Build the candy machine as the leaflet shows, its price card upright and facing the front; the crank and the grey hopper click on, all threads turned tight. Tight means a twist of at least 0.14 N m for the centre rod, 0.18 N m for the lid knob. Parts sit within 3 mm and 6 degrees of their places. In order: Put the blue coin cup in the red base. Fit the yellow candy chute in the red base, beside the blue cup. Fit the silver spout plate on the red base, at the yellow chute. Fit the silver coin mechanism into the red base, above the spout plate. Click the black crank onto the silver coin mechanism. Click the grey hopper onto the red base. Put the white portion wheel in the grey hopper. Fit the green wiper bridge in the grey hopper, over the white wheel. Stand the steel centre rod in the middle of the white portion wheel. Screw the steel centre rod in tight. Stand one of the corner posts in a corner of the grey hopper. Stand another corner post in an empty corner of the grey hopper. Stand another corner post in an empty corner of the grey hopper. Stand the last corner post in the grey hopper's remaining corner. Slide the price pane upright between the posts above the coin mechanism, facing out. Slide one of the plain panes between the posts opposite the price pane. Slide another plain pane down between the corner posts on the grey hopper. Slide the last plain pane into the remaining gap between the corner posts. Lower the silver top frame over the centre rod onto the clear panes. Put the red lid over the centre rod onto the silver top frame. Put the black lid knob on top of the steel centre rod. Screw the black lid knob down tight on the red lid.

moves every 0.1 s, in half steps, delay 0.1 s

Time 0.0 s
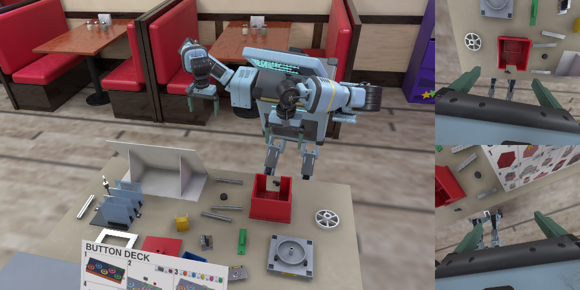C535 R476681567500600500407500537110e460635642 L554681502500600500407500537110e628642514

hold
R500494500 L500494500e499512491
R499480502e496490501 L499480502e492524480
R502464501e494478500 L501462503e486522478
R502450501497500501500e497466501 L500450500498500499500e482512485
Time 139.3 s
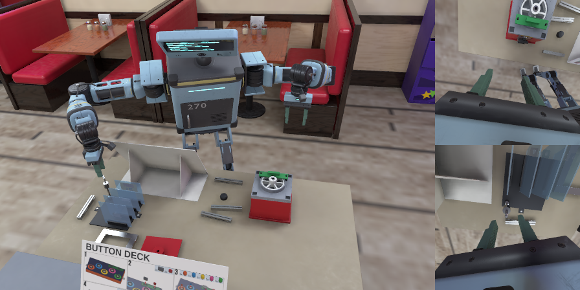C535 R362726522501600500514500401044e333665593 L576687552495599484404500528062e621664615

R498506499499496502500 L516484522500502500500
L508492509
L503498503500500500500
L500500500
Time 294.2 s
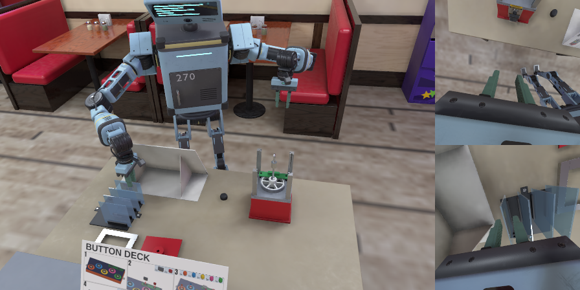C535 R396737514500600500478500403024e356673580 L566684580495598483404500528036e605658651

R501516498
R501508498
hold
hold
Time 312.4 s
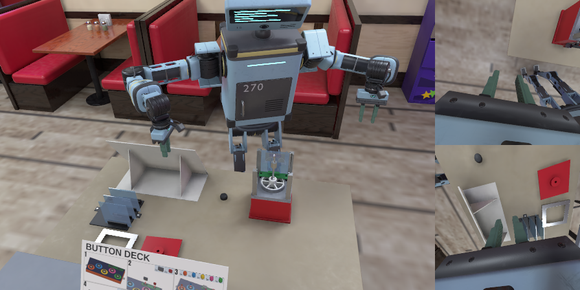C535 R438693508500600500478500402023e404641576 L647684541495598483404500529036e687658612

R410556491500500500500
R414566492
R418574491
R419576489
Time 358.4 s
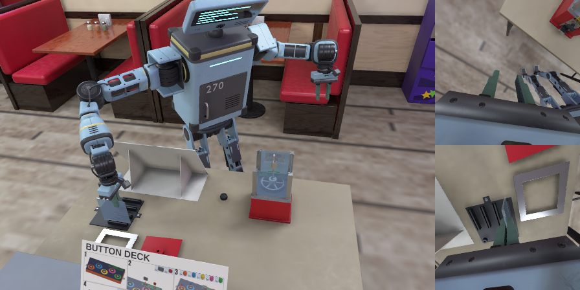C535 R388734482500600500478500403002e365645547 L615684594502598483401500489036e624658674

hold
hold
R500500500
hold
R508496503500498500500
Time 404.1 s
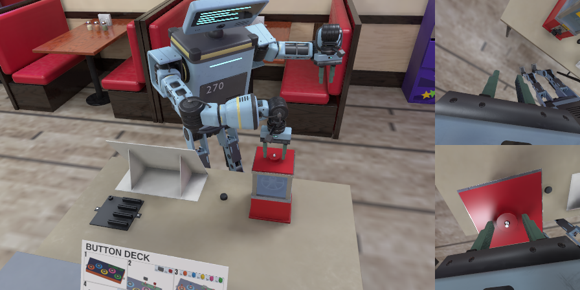C535 R547698505500600501402500521060e471649514 L616663594502598483401500489036e626653666

R502466501
R500482500
hold
hold
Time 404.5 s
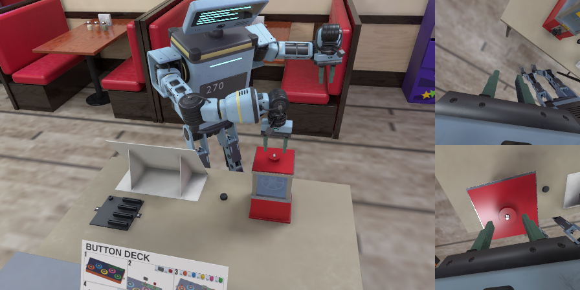C535 R548691505500600501402500521060e471646514 L616663594502598483401500489036e626653666

hold
R488496498498496499500 L495508496502496501508
R473490497498490499500 L489518490504492501516e501500490
R453484495499482497500 L478534478506486502500e503496486
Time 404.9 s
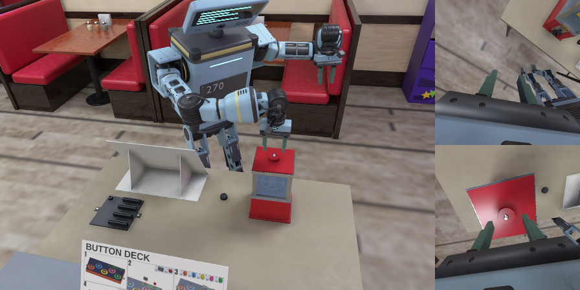C535 R546690505500600500402500519060e470646513 L616664594501599484401499487050e626653666

R434480495497474497500 L470546471508482503506e504494482
R416478493497466497500 L464558464509476503500e503494472
R404478491497462497500 L459566461509472503500e503496461
R398482490497460497500 L455570457509472503500e501500454
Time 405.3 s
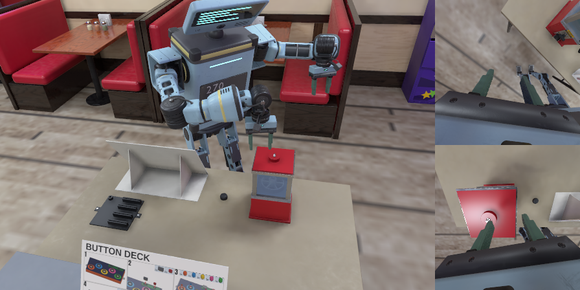C535 R531686504503600498400503498060e456645508 L609675587502599490404499472058e627652661

R395490492497460497500 L455570457511472504500e500508445
R397494492495460496500 L462560462509474503500e497516446
R397500492494460498500e388498506 L469554468508478503500
R395500492494460498500 L476538477504484501500
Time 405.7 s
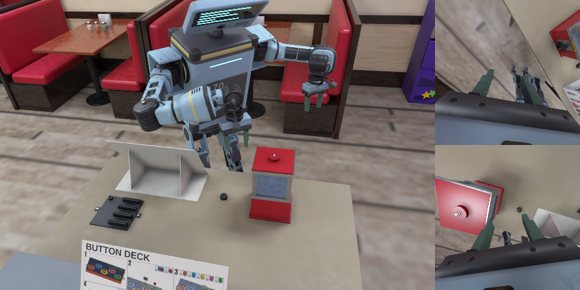C535 R509684502507600495405505468060e432645506 L600689578501600498412500453058e627654650

R393498491494460498500 L484524486502490501500
R395500492494460498500 L492512493
R398502490494462500500
R398502490494462500500
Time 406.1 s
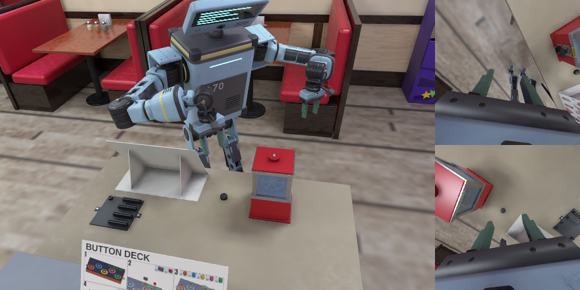C535 R486683500511599493419505441060e407645511 L597694575500600500415500448058e626657645

R399500493494462500500
R407500494494464500500
R422500494494470500500
R444500496496478501500
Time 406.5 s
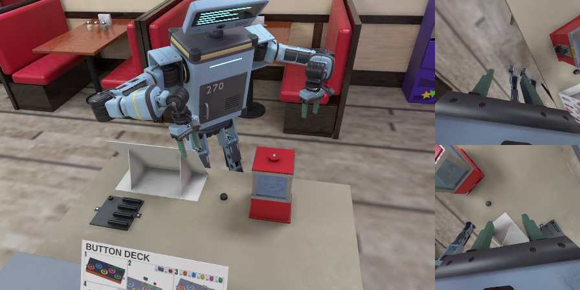C535 R465684498514599491438502422060e386644523 L597693575500600499415500448058e626657645

R466500495498486499500
R484500497
R494500498
hold
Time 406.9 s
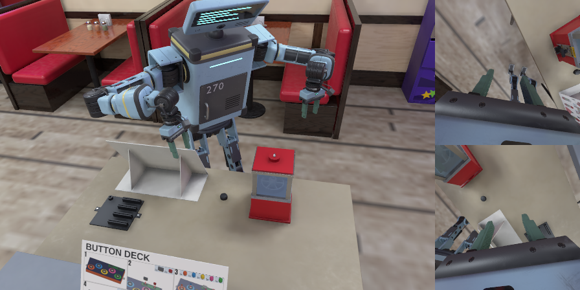C535 R459683498515598491445501417060e379643529 L597693575500600500415500448058e626657645

hold
B500500499
B498498491
B494496477
R497500501 B489493460
B486490446
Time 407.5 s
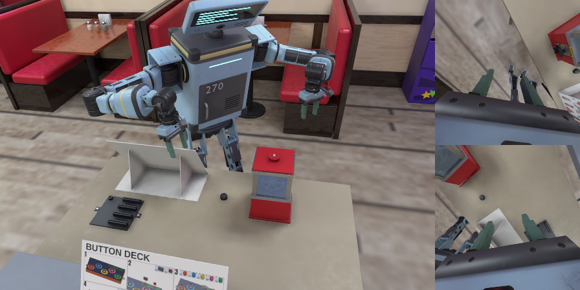C535 R454684499514599491442501418060e375643533 L595694572500600500413500450058e625657641

B483488437
B482488432
B482488432
B483489437
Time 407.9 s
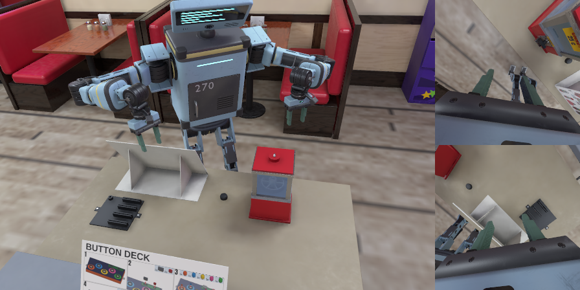C535 R424684511513598488428501430060e352643559 L575693558500600500406500467058e618657620

B485490446
B489492458
B493495473
hold
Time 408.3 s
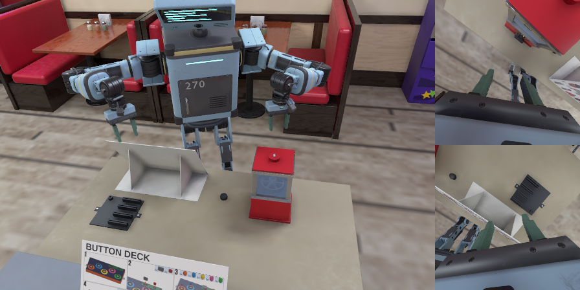C535 R398683527511598486418501443060e336643585 L556693548500600500401500483058e608657602

hold
hold
hold
hold
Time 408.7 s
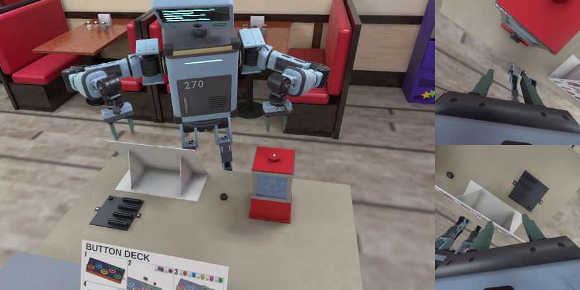C535 R397683529510598486417501444060e335643588 L554694547500600500401500485058e607657600

hold
hold
hold
L490506503
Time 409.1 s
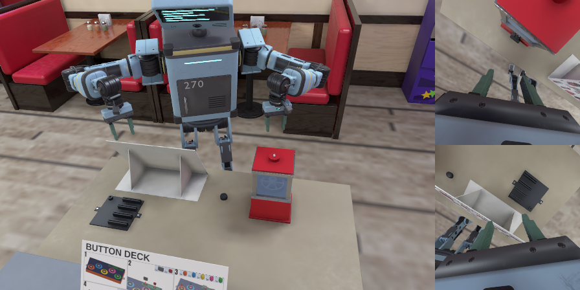C535 R396683529510598486417501444060e335643588 L554693547500600499401500485058e607657600

L477514505
L457524509
L441534512
L427544515
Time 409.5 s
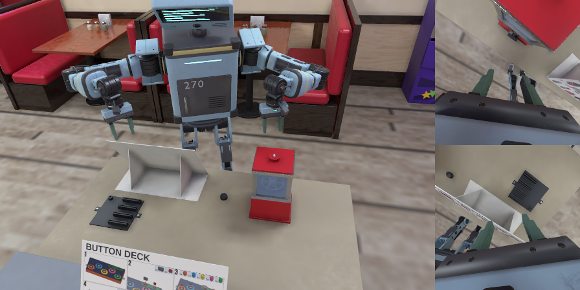C535 R396683529510598486417501444060e335643588 L549696548500600499401500485058e605659598

L419548515
L415550507
L418546493
L423544472
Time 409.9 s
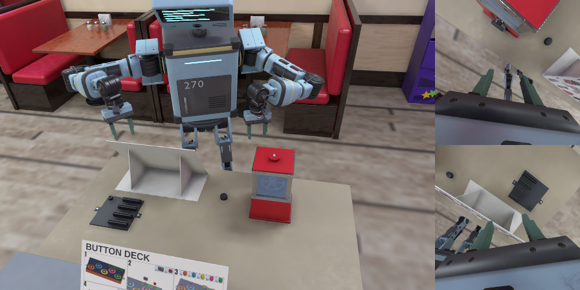C535 R396683529510598486417501444060e335643588 L532706551500600499401500485058e597666590

L427540454
L430536440e431514447
L433536431e426508450
L434534427
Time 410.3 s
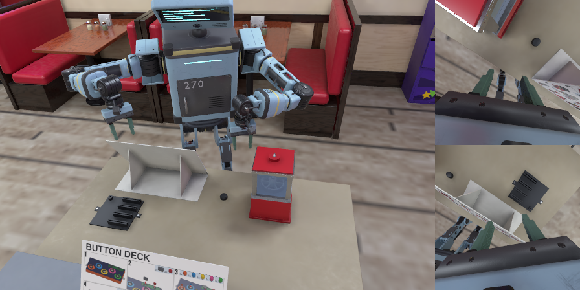C535 R396683529510598486417501444060e335643588 L516715542500600500401500485058e583672579

L433534429
L440542433
L449550440
L460564455
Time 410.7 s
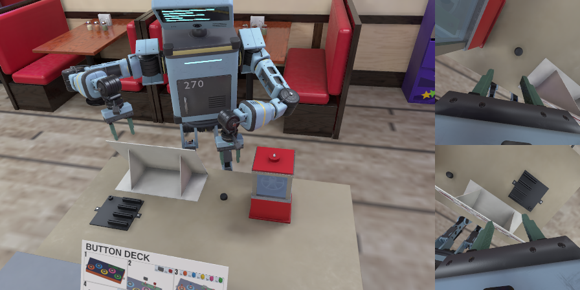C535 R396684529510598486417501444060e335643588 L502723527500600500401500485058e566674570

L472576469
L487590483
L498596493e478532509
L503592499
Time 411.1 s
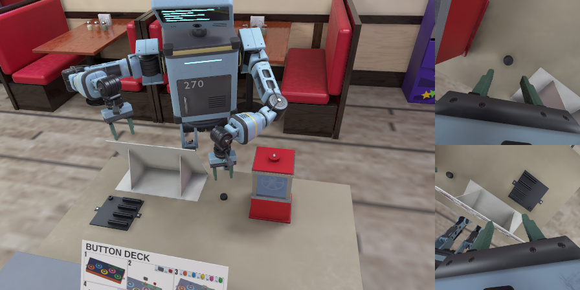C535 R396683529510598486417501444060e335643588 L495739520500600500401500485058e555679569

L503578499
L500556500
L502536501
L502516501
